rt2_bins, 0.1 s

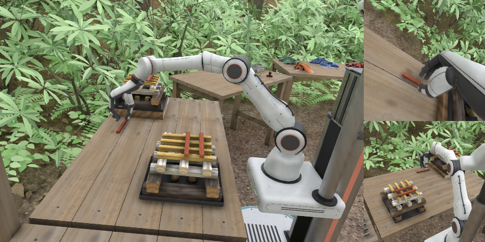R 818 -204 58, -4 1 -100, 100 -3 -4, 24, tips 21 44 176, 34 89 178, 9 89 178, -14 57 94, -30 55 85. Base. Camera 493 952 600, 2 -91 -42, -100 -5 6

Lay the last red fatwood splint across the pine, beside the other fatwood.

0 128 128 128 128 128 128 210 128 128 128 128 128 128 128 128 128 128 128 128 128 128 128 128 128 128
